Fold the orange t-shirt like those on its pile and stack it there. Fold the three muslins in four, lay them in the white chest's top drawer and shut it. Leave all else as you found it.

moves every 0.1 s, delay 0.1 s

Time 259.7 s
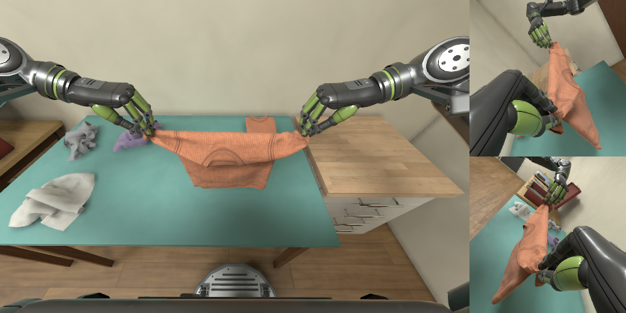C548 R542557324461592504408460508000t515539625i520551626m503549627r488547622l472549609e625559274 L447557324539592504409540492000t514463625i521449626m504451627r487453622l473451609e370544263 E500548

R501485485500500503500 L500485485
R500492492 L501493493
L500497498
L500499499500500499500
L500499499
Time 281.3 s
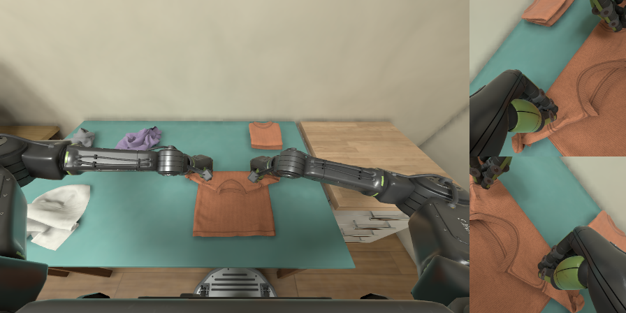C548 R520629339495600498458500591000t515542625i521552626m504550625r488551621l472552610e605580292 L473629341504600498458500409000t515456625i522448626m504451625r487449622l472447609e392555296 E500548

Rt501504499
Rm500499500
Lt501496499m500501500
Li501500500
hold
Lt501496499i501499500
Lt501497499i500498500m500500499
Lt501498499
hold
Rt500503499 Lt501496499
Li500499500
Lt501495498m500501500
Lt501496499
hold
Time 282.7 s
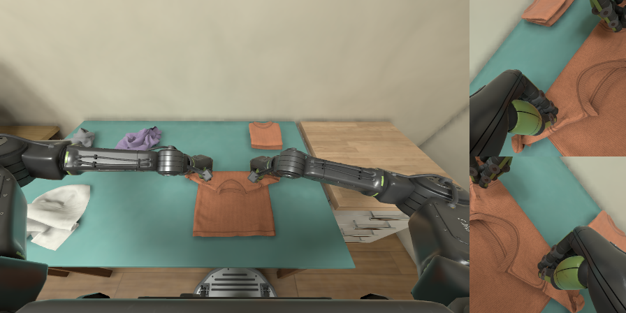C548 R520629339495600498458500591000t515542625i521552626m504550625r488551621l472552610e605580292 L473629341504600498458500409000t513459624i521451625m504450625r487449622l472447609e392555296 E500548

Lt501496499
Ri500498499 Lt501496499i501498500
Lt501497499
hold
R500499499501500500500l500501500 L500499499501500499500i501496501m501500500
R501500496505500502500t500497499i500502500m500505500r499505501l499505500 L499500496505500498500t501503500i501492502m500495501r500495501l499495501
R501502493510500505500t500487500i500511501m500510501r499514501l499510500 L498502493509500496500t501513500i501484502m500490501r500486501l499489501
R501503491513500506500t500480500i501517500m500523502r500519501l500518500 L498503491513499493500t500520500i501483500m499478502r500481501l500481500
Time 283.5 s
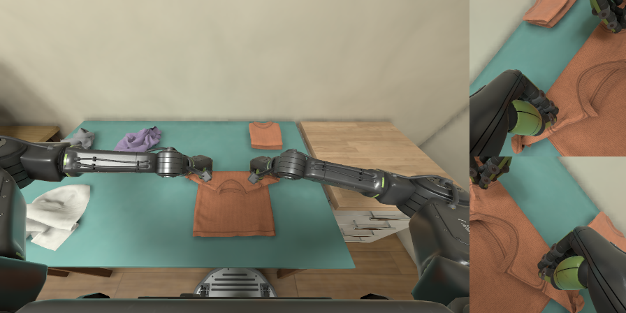C548 R520629339494600501458497591000t515542624i521553626m504551625r488552622l472554610e606580291 L473629340505600501458503410000t514460624i522450626m504449625r487448622l472447609e390556295 E500548

R500504490514500506500i499515500m500516500r501513500 L499504490514500493500t500517500i500482500m500484500r500487499
R500505493510500505500i499510499m500511499r501508499 L499505492510500495500i499487499m500489499r500492499
R500506497505499503500r500504499l501505499 L499506496505500497500t501503500i499493500r500496499l501496499
R500507499 L500507499t501500500i499498499
R501508499 L500507500e502502502
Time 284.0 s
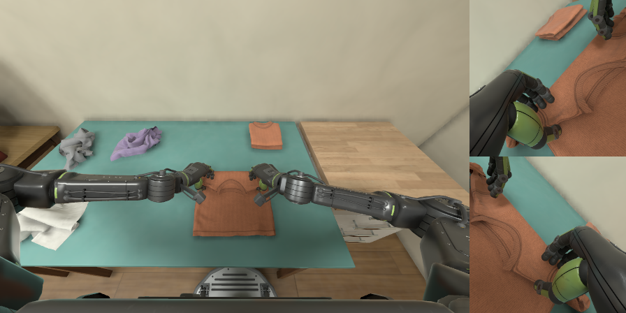C548 R519632337485597520459475588033t515523624i521570626m504571625r488570622l472572610e611587283 L472632338515597519459524412035t514479624i522428626m504429625r487430622l472428609e384566288 E500548

R500508499l500501500 L501507499l500499500
R500508499 L501507499t500499500i499501500
R500506499 L500506499
R500504499 L499505499
R500502499
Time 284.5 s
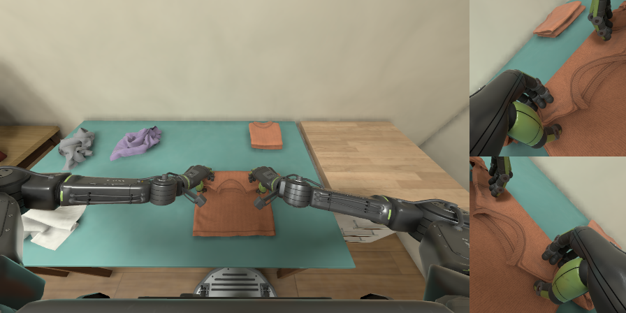C548 R520636337485597520458475588034t515522624i521571626m504571625r487572622l473574609e610589281 L472636338515597520459524412034t515478624i521428626m504429625r487428622l473426609e385568288 E500548

hold
hold
R500499500t500505500i500494500m500495500r500495500l500495500 L501499500t500495500i500506500m500505500r500505500l500505500
R499499501 L501499501
R499499501t500505500i500494500m500495500r500495500l500495500 L501499501i500506500m500505500r500505500l500505500
R500498501t500505500i500494500m500495500r500495500l500495500 L501498501t500496500i500506500m500505500r500505500l500505500
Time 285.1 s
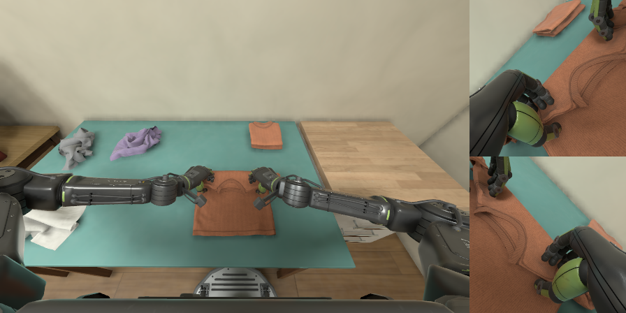C548 R519637337485597520458476588027t515525624i521567626m504568625r487568622l472570609e610589281 L472637338515597519459524412027t515474624i521433626m504432625r487432622l473430609e386569288 E500548

R500498501t500505500i500494500m500495500r500495500l500495500 Lt500496500i500506500m500505500r500505500l500505500
R499498501i500494500m500495500r500495500l500495500 L501498501t500496500i500506500m500505500r500505500l500505500
Rt500504500i500494500m500495500r500495500l500495500 Lt500496500i500506500m500505500r500505500l500505500
R499499501t500505500i500494500m500495500r500495500l500495500 L501499501t500496500i500506500m500505500r500505500l500505500
Rt500505500i500494500m500495500r500495500l500495500 Lt500496500i500507500m500505500r500505500l500505500
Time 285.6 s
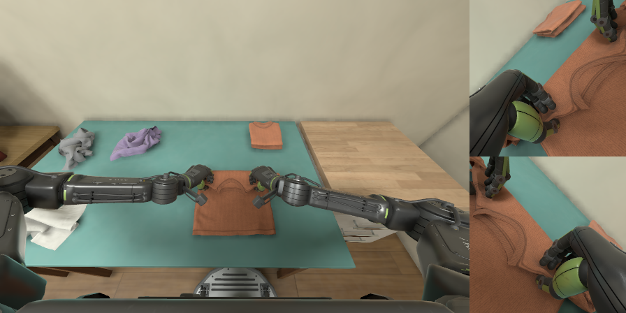C548 R519636338485597520458475588013t515532624i521559626m504561625r487561622l472563609e610589282 L473636339515597520459524412013t515469624i521441626m504440625r487439622l472437609e386568289 E500548

R500498500t500505500i500493500m500495500r500495500l500495500 L501499501t500495500i500507499m500505500r500505500l500505500
R500498500t500505500i500493499m500495500r500495500l500495500 Lt500495500i500507499m500505500r500505500l500505500
Rt500505500i500493499m500495500r500495500l500495500 Lt500495500i500506499m500505500r500505500l500505500
Rt500506500m500495500r500494500l500495500 Lt500495500m500505500r500505500l500505500
Rt500508500m500495500r500494500l500495500 Lt500494500m500506500r500505500l500505500
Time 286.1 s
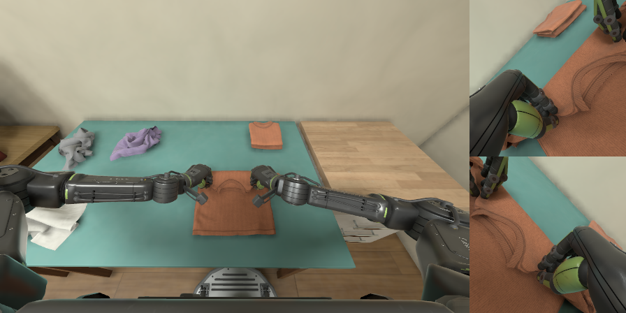C548 R519636338485597520458475588001t515537625i521551626m504554625r487554622l472556609e609589282 L473636340515597520459524412001t515464625i521449626m504446626r487446622l472444609e386568289 E500548

Rt501509499m500494500r500495500l501495500 Lt500492500r500505500l500505500
Rt502511497i500496499m500497499 Lt500491499
Rt502519494i499491497m500493497 Li500502500
Rt503525491i498487495m501492496 Lt501488496i500505499m500504498
Lt502483493i499508497m501506497
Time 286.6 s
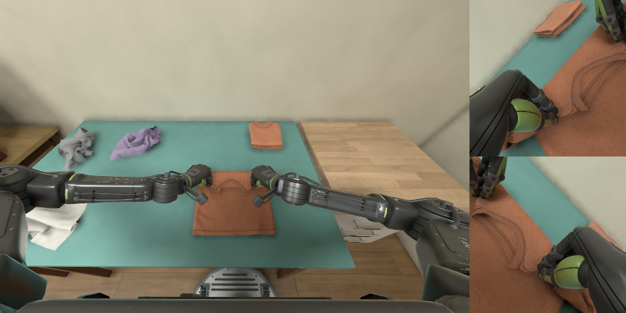C548 R519636338485597520458475588000t515542625i521549625m504551627r487547622l473549609e609589282 L473636340515597520459524412000t515460626i521451625m504451627r487453622l472451609e386568289 E500548

Rm501492496 Lt502479491i499511496m501508496
hold
Ri501488495 Lt503483493
hold
hold
